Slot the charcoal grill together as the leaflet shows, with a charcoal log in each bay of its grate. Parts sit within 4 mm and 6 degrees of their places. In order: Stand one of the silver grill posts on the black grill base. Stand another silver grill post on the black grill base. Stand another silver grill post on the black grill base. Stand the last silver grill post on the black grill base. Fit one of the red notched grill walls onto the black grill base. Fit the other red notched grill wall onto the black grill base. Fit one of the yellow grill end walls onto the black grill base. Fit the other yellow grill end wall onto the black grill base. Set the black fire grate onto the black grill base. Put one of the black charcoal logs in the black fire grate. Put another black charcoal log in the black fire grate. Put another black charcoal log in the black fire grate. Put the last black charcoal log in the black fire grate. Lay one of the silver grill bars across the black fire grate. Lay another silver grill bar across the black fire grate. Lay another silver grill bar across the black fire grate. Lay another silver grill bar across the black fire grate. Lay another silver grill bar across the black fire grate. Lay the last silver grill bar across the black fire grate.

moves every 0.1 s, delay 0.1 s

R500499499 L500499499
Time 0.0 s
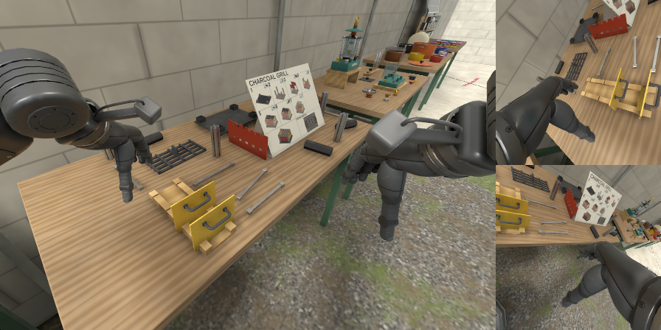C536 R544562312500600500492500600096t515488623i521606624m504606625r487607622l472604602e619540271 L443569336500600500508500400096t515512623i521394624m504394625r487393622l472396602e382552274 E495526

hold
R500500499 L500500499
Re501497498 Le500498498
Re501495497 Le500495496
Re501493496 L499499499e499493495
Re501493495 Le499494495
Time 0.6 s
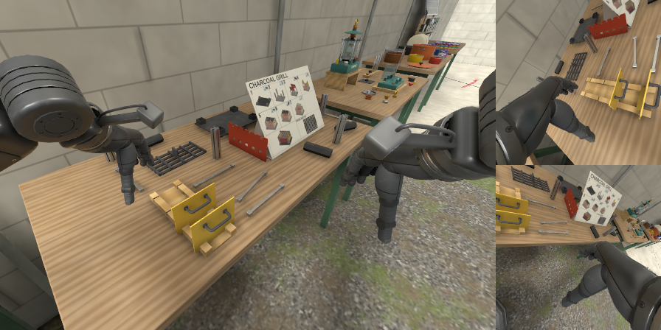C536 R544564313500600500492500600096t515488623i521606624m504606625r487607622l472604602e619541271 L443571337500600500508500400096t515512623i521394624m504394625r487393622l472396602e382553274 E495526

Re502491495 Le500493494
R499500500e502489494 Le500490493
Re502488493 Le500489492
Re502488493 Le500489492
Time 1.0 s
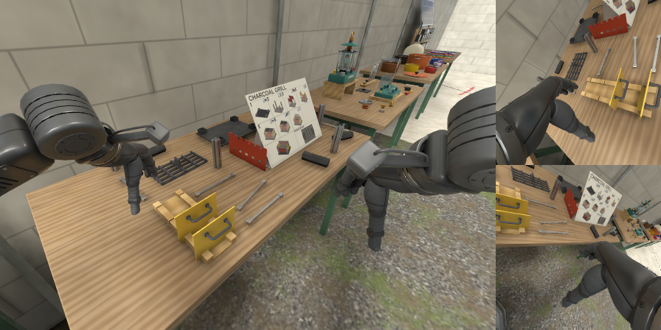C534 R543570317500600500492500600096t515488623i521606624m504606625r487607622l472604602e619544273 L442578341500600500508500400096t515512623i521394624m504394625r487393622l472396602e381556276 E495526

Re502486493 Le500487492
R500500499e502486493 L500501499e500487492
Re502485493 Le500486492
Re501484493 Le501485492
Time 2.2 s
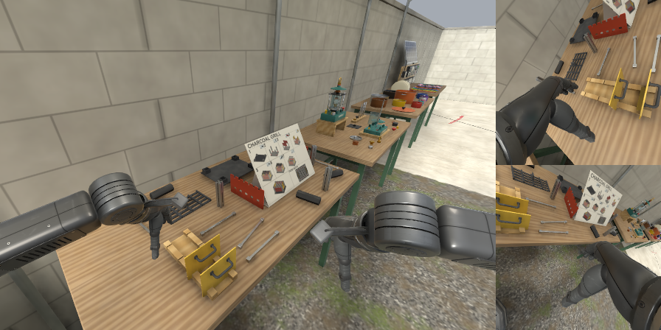C528 R542600331500600500492500600096t515488623i521606624m504606625r487607622l472604602e619556280 L441608355500600500508500400096t515512623i521394624m504394625r487393622l472396602e381569281 E495526

Re500487498 Le501488496
R500498499e499487498 Le502488496
Re499485498 Le502486496
Re499484499 Le502485496
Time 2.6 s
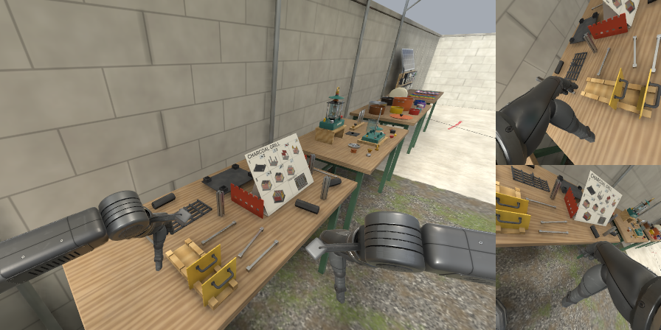C526 R542609334500600500492500600096t515488623i521606624m504606625r487607622l472604602e619559282 L441616357500600500508500400096t515512623i521394624m504394625r487393622l472396602e381573282 E495526

Re499486499 Le501487497
Re499489500 L500499499e501490498
Re499492500 Le501492498
L500497499
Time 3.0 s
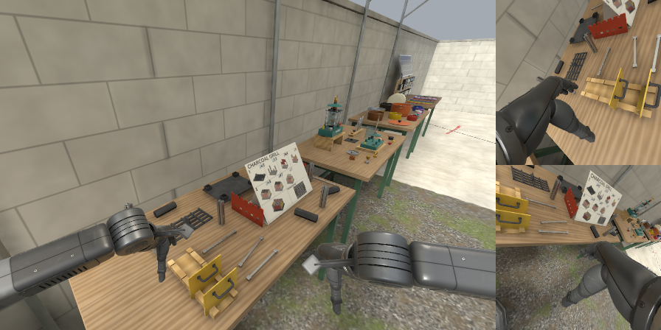C526 R542618335500600500492500600096t515488623i521606624m504606625r487607622l472604602e618562283 L441625359500600500508500400096t515512623i521394624m504394625r487393622l472396602e382576283 E495526

Re499494500 Le500495499
R500498498
Re500496500 Le500496499
hold
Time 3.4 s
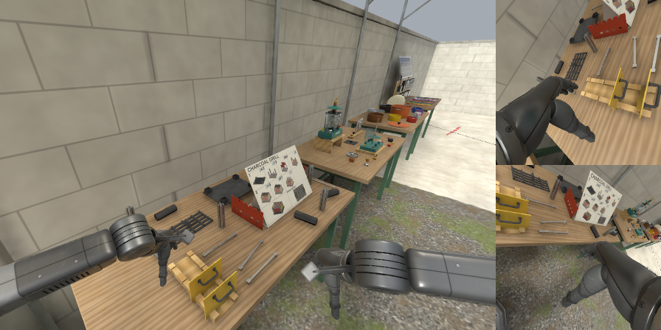C526 R542621336500600500492500600096t515488623i521606624m504606625r487607622l472604602e618563284 L441628359500600500508500400096t515512623i521394624m504394625r487393622l472396602e382578283 E495526

hold
hold
hold
hold
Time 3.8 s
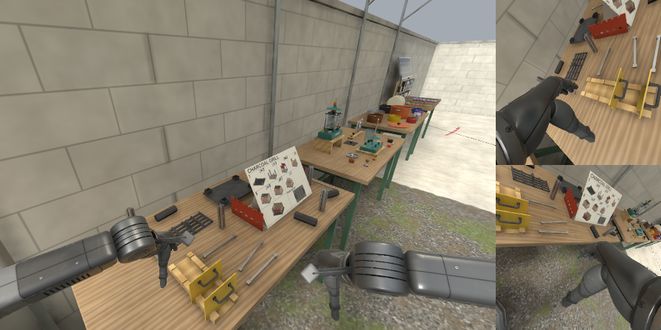C526 R542622336500600500492500600096t515488623i521606624m504606625r487607622l472604602e618564284 L441629360500600500508500400096t515512623i521394624m504394625r487393622l472396602e382578283 E495526

E501504
E504524
E508554
E512585
E515602
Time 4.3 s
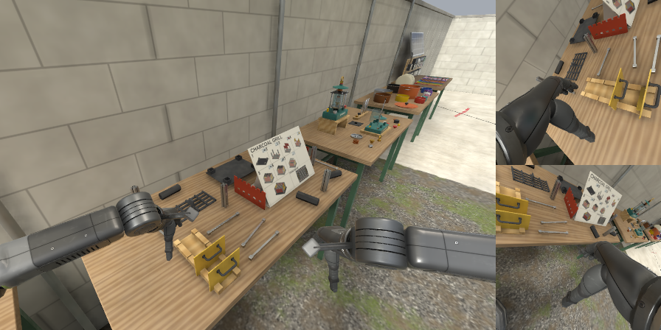C533 R544619336500600500494500600096t515488623i521606624m504606625r487607622l472604602e619561282 L443626361500600500506500400096t515512623i521394624m504394625r487393622l472396602e383576286 E496533

E515599
E512576
hold
hold
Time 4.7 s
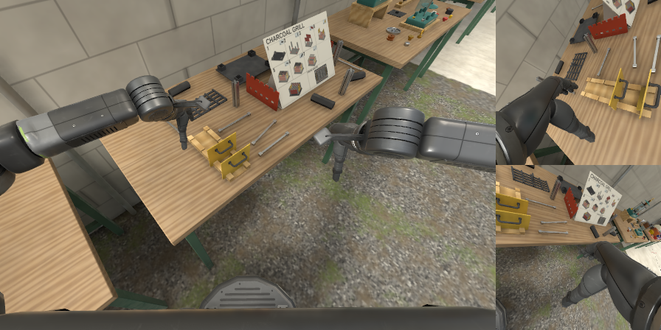C556 R550611337500600500500500600096t515488623i521606624m504606625r487607622l472604602e622553280 L451619369500600500500500400096t515512623i521394624m504394625r487393622l472396602e387568297 E500556

hold
hold
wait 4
Ri501500500r500494501l500499500
Ri502500500m501500500r500467498l502482507
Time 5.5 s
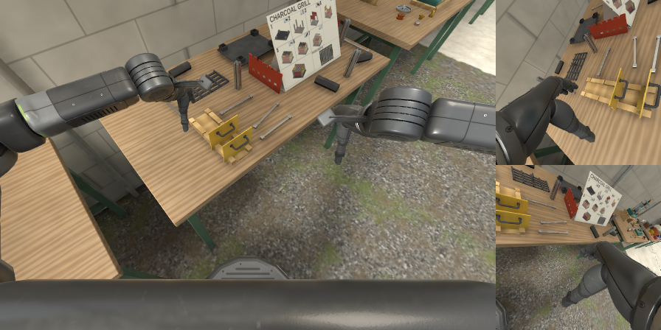C558 R551610337500600500500500600096t515488623i521606624m504606625r487607622l472604602e623553279 L452618370500600500500500400096t515512623i521394624m504394625r487393622l472396602e387567298 E500558

Rm502500500r502438474l505451500
Ri502500500m502500500r502444453l507437474
Rr503469452l505456455
Rl503484459
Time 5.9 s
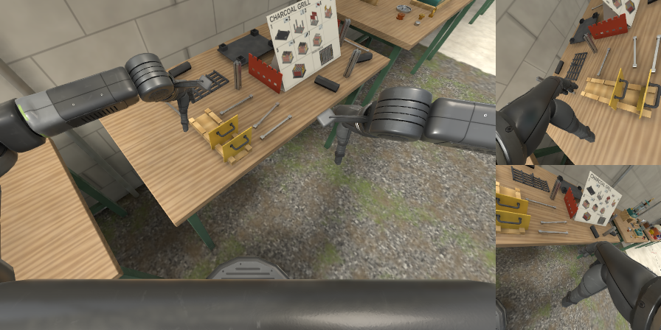C558 R551610337500600500500500600096t515488623i523605624m506606625r489546598l476555602e623553279 L452618370500600500500500400096t515512623i521394624m504394625r487393622l472396602e387567298 E500558

Rl500500480
Rl501500496
R500498500t500505501i500492501m500495500r500501496l501500497
R501495500500499500500t500510501i500486501m500489500
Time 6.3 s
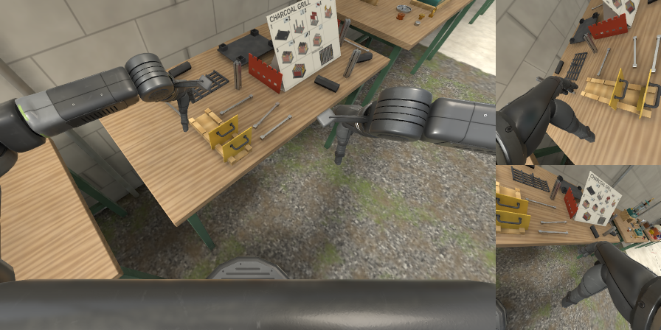C558 R551610337500600500500500600096t515488623i524605624m506606625r490539570l478539562e623553279 L452618370500600500500500400096t515512623i521394624m504394625r487393622l472396602e387567298 E500558

R503488503500496500500t500511501i500486500m500488500
R507478506500491500500t500513500i500489500m500488500
R512468510500487500500t500512500i500495500m500488500
R518460515501484500500t500511500i500494500m500489500
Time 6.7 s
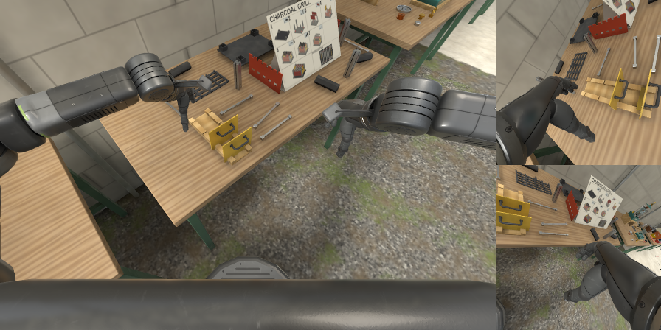C558 R552606339500600500495500600076t515500624i524589625m506593625r490540567l479539560e624551277 L452618370500600500500500400096t515512623i521394624m504394625r487393622l472396602e388567298 E500558

R520460517501484500500t500506500i500495500m500495500
R520466518500485500500i500499500
R515476514500488500500t500514499i499494500m500494499r500500498l500500499
R509486508500493500500t500503500i500498500m500498500r500500499l500501500
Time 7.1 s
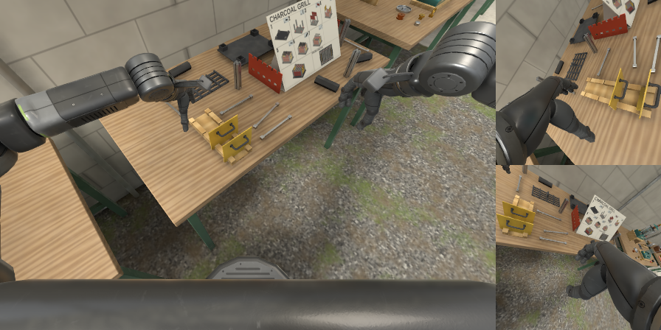C558 R559592346500600500474500597059t515510624i524584625m506584625r490540567l479539560e627547272 L452618370500600500500500400096t515512623i521394624m504394625r487393622l472396602e387567298 E500558

R504493503t501512499i500492500m500493499r500500498l500500499 L499499499
R501497500500499500500t500494500i500502500m500502500r500500501l500500501
hold
Ri500504500r500500501
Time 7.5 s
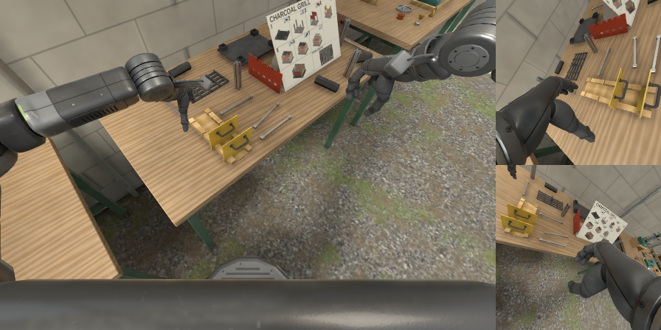C558 R562588348500600500468500595044t516519624i524578625m506579625r490540565l479539559e627546270 L452618370500600500500500400096t515512623i521394624m504394625r487393622l472396602e387567298 E500558

hold
hold
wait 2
R499498498
hold
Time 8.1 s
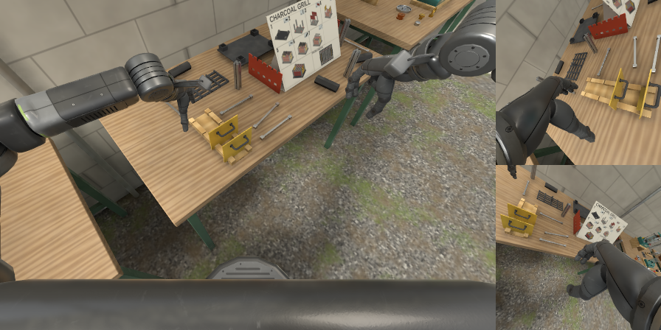C558 R562588348500600500468500595055t515512624i524582625m506582625r490540566l478539560e627546270 L452618370500600500500500400096t515512623i521394624m504394625r487393622l472396602e387567298 E500558

R499498498
hold
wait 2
B502498501
B505494504
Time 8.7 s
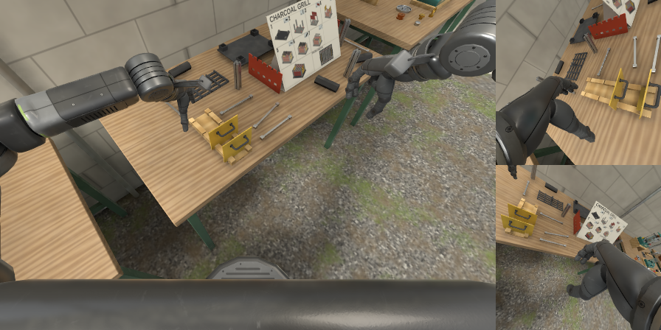C558 R562588348500600500468500595055t515512624i524582625m506582625r490540566l478539560e627546270 L452618370500600500500500400096t515512623i521394624m504394625r487393622l472396602e387567298 E500558

B508490507
B512485510
B516480512
B520476515
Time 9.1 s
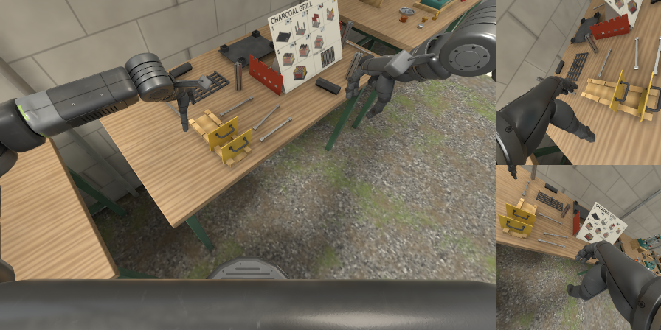C558 R562588348500600500468500595055t515512624i524582625m506582625r490540566l478539560e628546271 L452618370500600500500500400096t515512623i521394624m504394625r487393622l472396602e388567299 E500558

B524473518
B527469521
B530465523
B533462525
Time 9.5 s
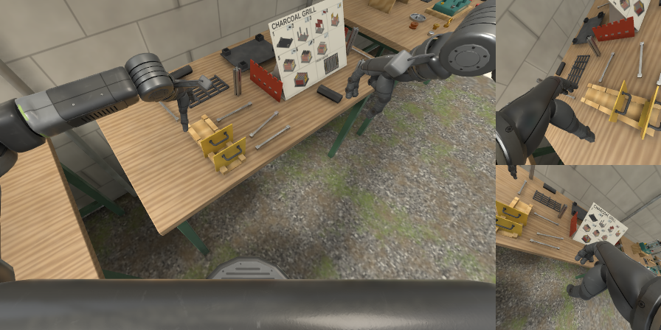C558 R562588348500600500468500595055t515512624i524582625m506582625r490540566l478539560e627546271 L452618370500600500500500400096t515512623i521394624m504394625r487393622l472396602e388567299 E500558

B536459527
B538456529
B541453531
B543451533
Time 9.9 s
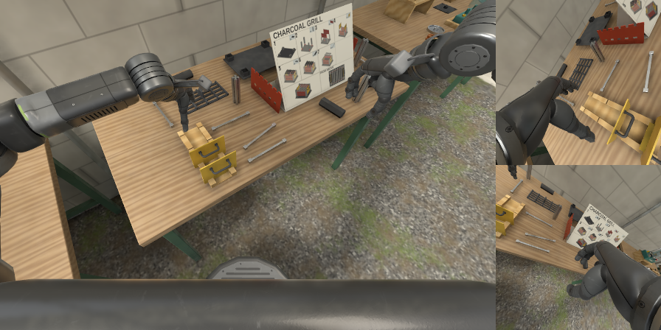C558 R562588348500600500468500595055t515512624i524582625m506582625r490540566l478539560e627546271 L452618370500600500500500400096t515512623i521394624m504394625r487393622l472396602e388567299 E500558

B545449534
B546447535
B546447535
B547446536
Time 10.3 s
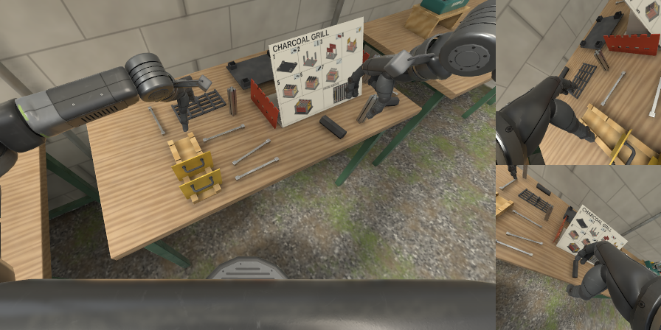C558 R562588348500600500468500595055t515512624i524582625m506582625r490540566l478539560e627546271 L452618370500600500500500400096t515512623i521394624m504394625r487393622l472396602e387567298 E500558

B549445537
B550444537
B549444537
B549444537
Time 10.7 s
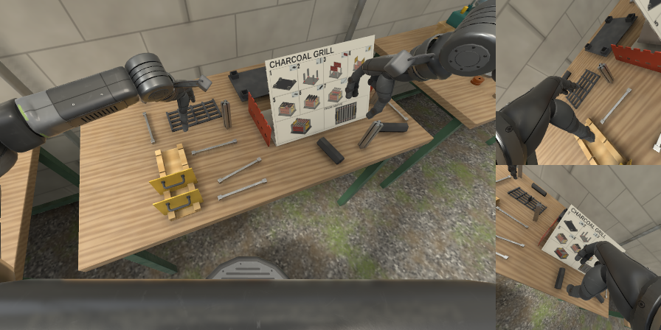C558 R562588348500600500468500595055t515512624i524582625m506582625r490540566l478539560e627546271 L452618370500600500500500400096t515512623i521394624m504394625r487393622l472396602e387567299 E500558

B548445537
B546448534
B545449534
B543451533
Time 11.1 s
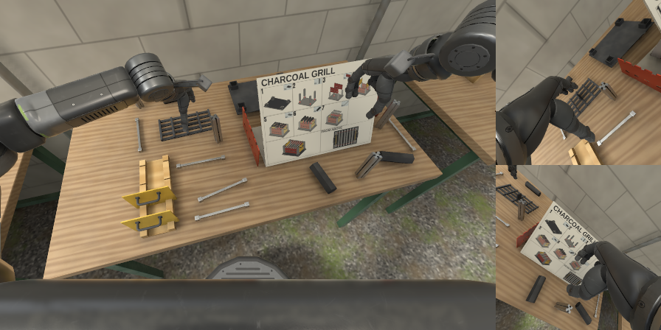C558 R562588348500600500468500595055t515512624i524582625m506582625r490540566l478539560e626546270 L452618370500600500500500400096t515512623i521394624m504394625r487393622l472396602e387567298 E500558

B542452532
B539455529
B537458528
B534461526
